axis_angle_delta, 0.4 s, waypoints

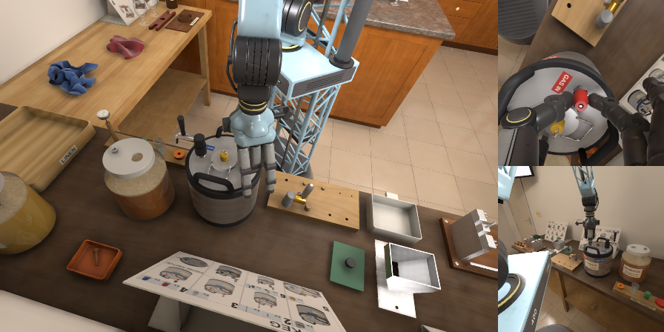R 434 421 240, 0 1 -100, 20 98 1, 18, tips 0 -22 175, 30 96 176, 0 19 178, -30 95 177. Base. Camera 665 782 763, -34 -51 -79, -88 47 7

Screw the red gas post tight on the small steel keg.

position: -0.2 0.1 1.2; rotation: -0.25 0.34 0.91 0.4; gripper: 3.2; thumb: 0.0 -0.6 0.0; index: 0.0 1.7 -1.0; middle: 0.0 0.6 0.0; ring: 0.0 1.7 -0.9
base: 0.0 0.0 0.0
